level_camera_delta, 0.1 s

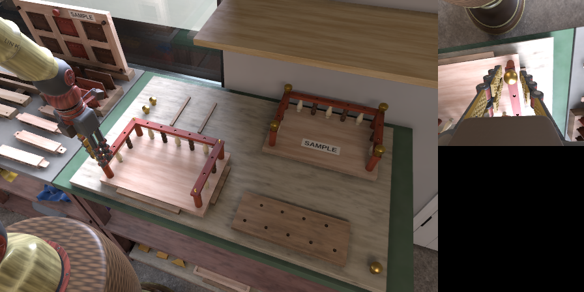R -376 674 531, 0 100 0, -89 0 46, 34. Camera 1623, -4 77 63, 100 5 0

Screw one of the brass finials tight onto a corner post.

R500500500500487500479
